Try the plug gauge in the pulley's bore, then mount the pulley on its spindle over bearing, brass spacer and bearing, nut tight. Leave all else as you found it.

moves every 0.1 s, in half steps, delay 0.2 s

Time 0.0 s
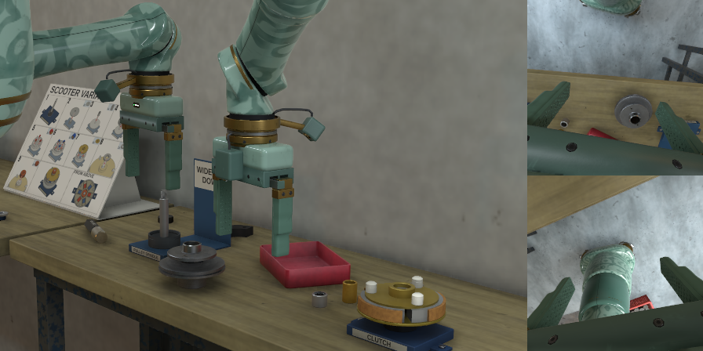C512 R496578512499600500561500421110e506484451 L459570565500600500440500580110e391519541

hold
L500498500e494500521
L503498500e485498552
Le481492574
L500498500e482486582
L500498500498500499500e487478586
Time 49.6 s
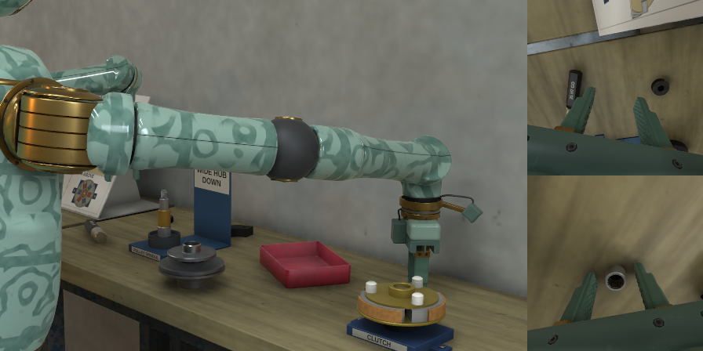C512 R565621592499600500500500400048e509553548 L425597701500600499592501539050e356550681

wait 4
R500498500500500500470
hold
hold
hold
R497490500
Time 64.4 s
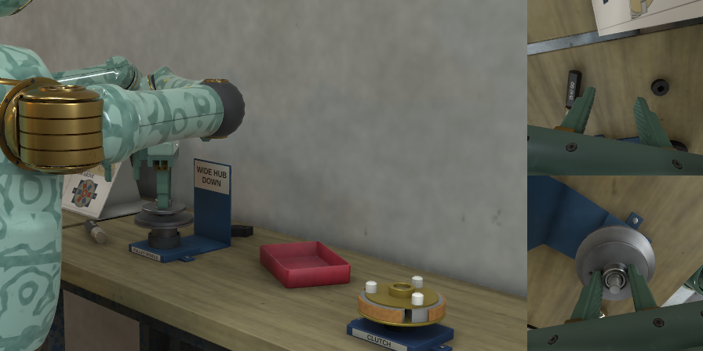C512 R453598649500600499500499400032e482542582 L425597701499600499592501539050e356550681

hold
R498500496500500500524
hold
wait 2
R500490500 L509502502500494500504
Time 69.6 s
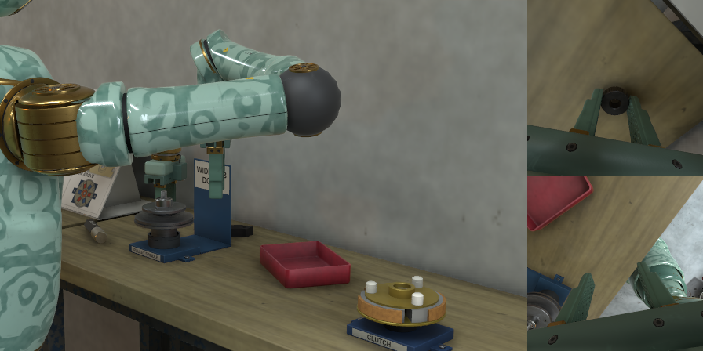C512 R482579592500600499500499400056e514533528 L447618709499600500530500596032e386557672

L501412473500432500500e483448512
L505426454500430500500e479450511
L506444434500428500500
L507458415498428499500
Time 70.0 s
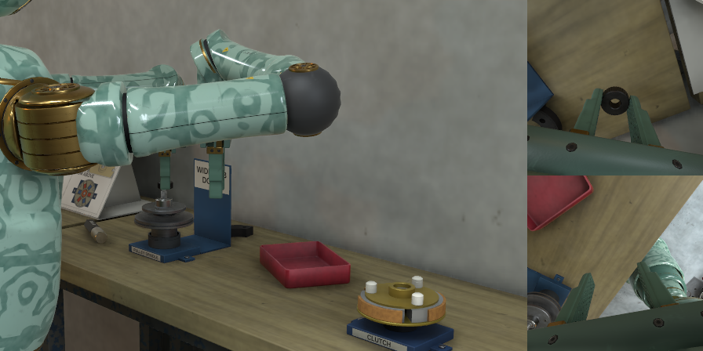C512 R482579592500600499500499400056e514533528 L448600706499600501482499598032e383548675

L509468403497430500500
L509474396497430500500
L509474393499430502500
L509474393500430500500
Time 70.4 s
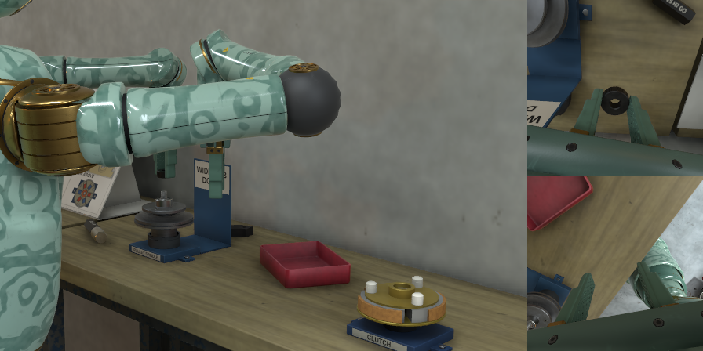C512 R482579592500600499500499400056e514533528 L450592687499600500435499576032e379540677

L510474392498430499500
L509476393498428499500
L509480396499428502500
L509494416499436502500
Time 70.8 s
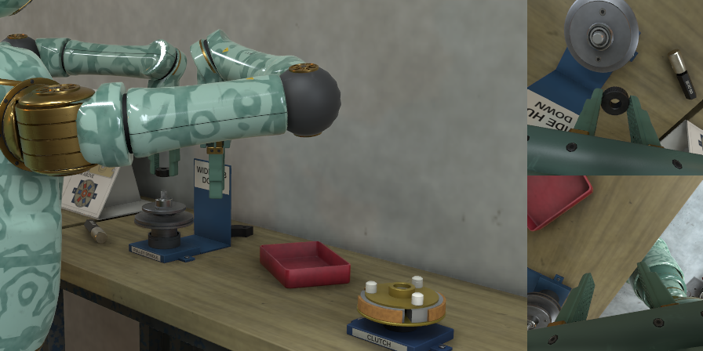C512 R482579592500600499500499400056e514533528 L452587665499600500405499532032e380530675

L506514449498450499500
L501522478498466499500
L499512492
L500502497500496500500
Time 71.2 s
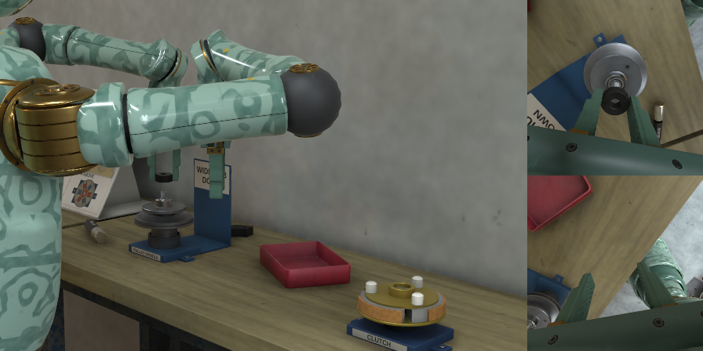C512 R482579592500600499500499400056e514533528 L454587650499600500401499490032e386522671

hold
hold
L498504499
L498510499
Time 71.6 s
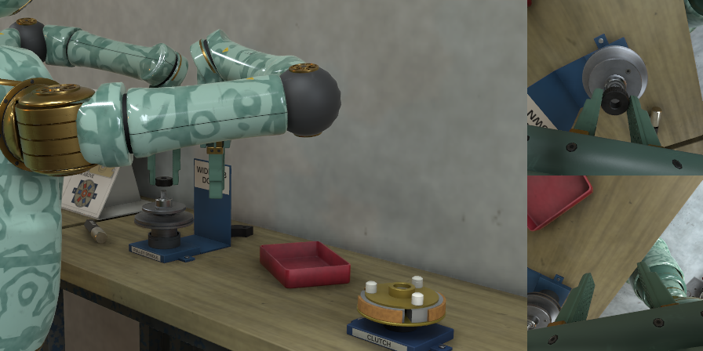C512 R482579592500600499500499400056e514533528 L454588650499600500401499486032e386522671

L498512499501500498500
L498514499
L498514499
L500512500
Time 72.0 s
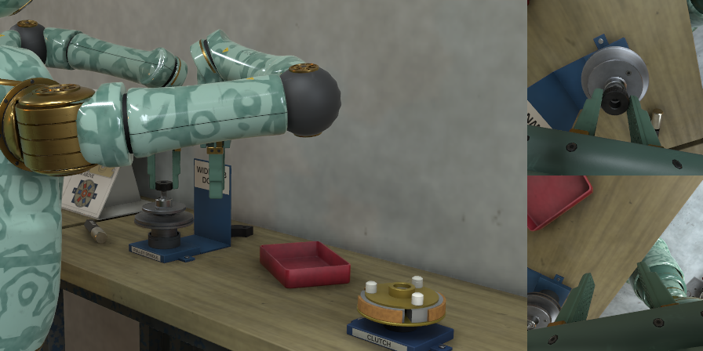C512 R482579592500600499500499400056e514533528 L454591650499600500401499486032e386523671

L500508500
L498504499
hold
hold
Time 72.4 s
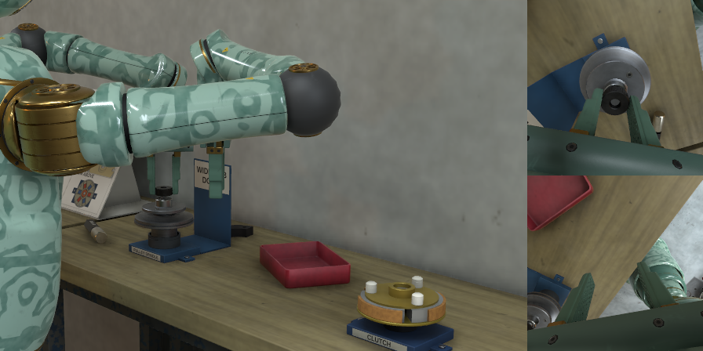C512 R482579592500600499500499400056e514533528 L454593650499600500401499486032e386525672

L498502499500548500500
L498502499500596500500
L500502500500616500500
L500502500500618500500
L500502500500620500500
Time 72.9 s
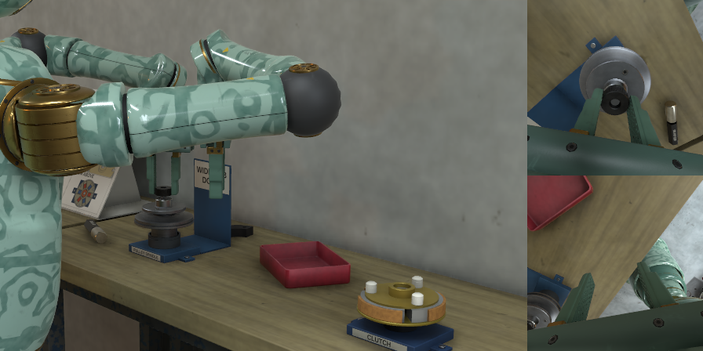C512 R482579592500600499500499400056e514533528 L454593650500600500405500530032e386530673

L500502500500620500500e502546504
L500502500500620500500
L499502502502620501500
L499502502502620501500
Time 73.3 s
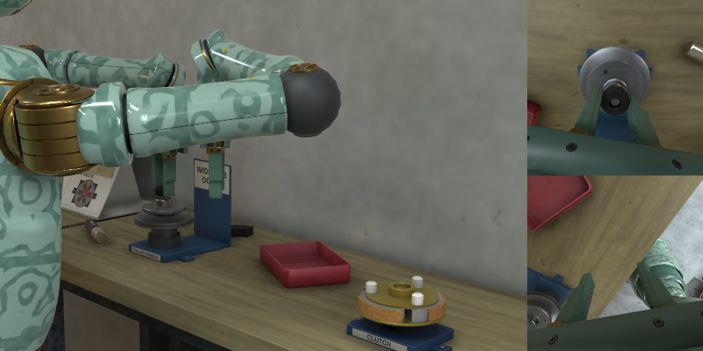C512 R482579592500600499500499400056e514533528 L454593650500600500453500588032e386536674

L499502502502620501500
L500502503502620501500e505544496
L500502503502620501500
L500502503503620500500
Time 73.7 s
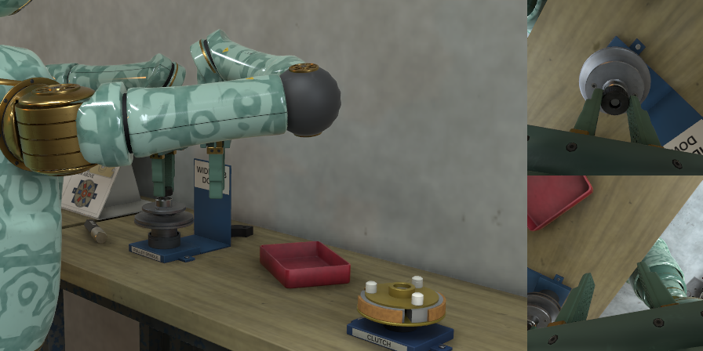C512 R482579592500600499500499400056e514533528 L453593649500600499539501592032e386544674

L500502503501620498500
L500502503501620498500e506544489
L499500504503620500500
L501500506503620500500
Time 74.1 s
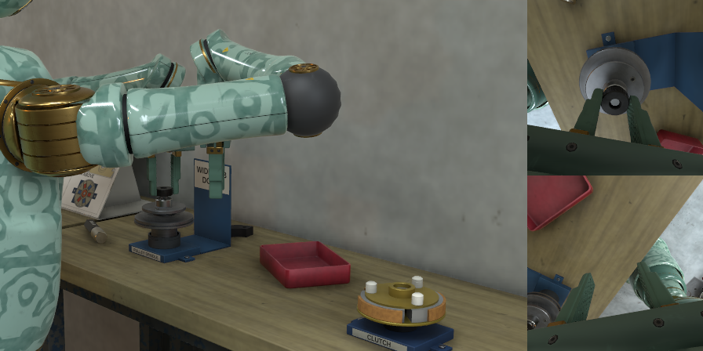C512 R482579592500600499500499400056e514533528 L453593649499600499599501517032e387555672

L502500504501620498500e502518494
L502500504501620498500e501506498
L501500506503620500500e500504500
L501500506503620500500e498506499
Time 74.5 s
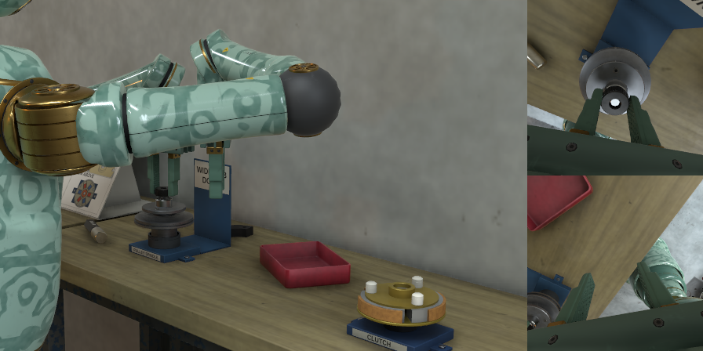C512 R481579592500600499500499400056e514533528 L453593649499600499575500434032e388559671

L502500504501620498500e498504499
L502500504501620498500e500502500
L502500504503620500500e499502502
L502500504501620498500
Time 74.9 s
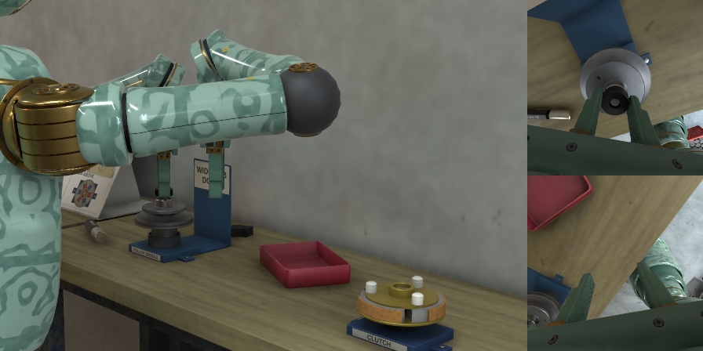C512 R481579592500600499500499400056e514533528 L453593649499600499506499400032e388559670

L501500506501618498500
L501500506501616498500
L501500506501608498500
L502500504501568498500
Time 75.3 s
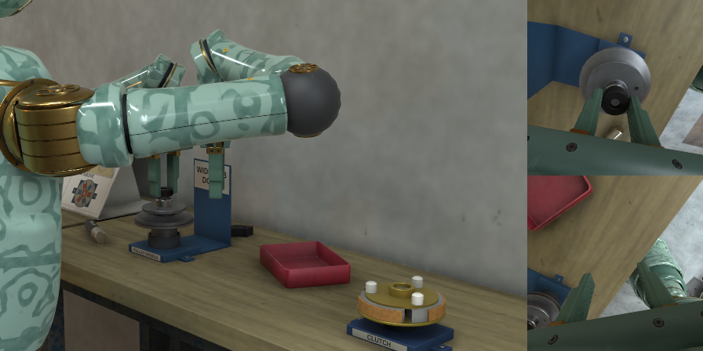C512 R482579592500600499500499400056e514533528 L453593649499600499420498440032e389564669

L502500504501526498500
hold
hold
L500500500500500500500
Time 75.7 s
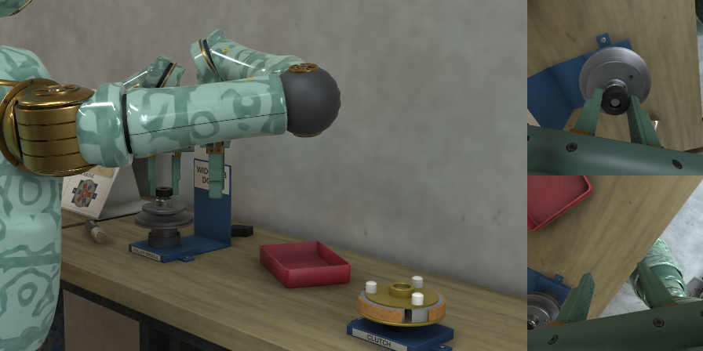C512 R481579592500600499500499400056e514533528 L453593649498600499403498477032e390566668

hold
hold
hold
L500498500
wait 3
L500498500500500500510
hold
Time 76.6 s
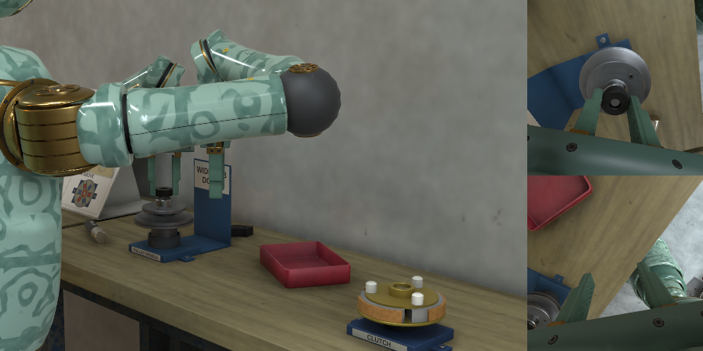C512 R482579592500600499500499400056e514533528 L453593649498600499403498477032e390566668

hold
L498500499
hold
L500500500501470498500
L500500503501422498500
